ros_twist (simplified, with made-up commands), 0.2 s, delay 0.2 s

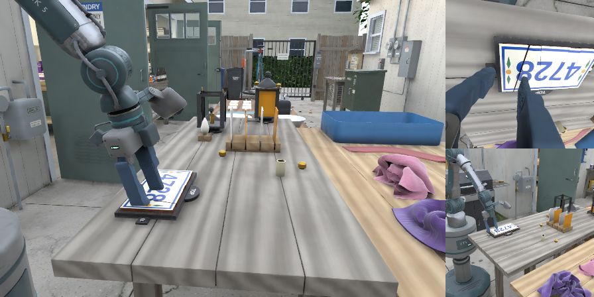R 411 150 54, 22 17 -96, 24 95 22, 46. Base. Camera 586 -411 310, -5 96 -29, 100 5 0

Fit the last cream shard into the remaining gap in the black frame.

twist: {linear: {x: 0.003, y: -0.001, z: 0.159}, angular: {x: -0.07, y: -0.26, z: -0.04}}
gripper: {position: 0.087}
cmd_vel: {linear: {x: 0.000, y: 0.000}, angular: {z: 0.00}}
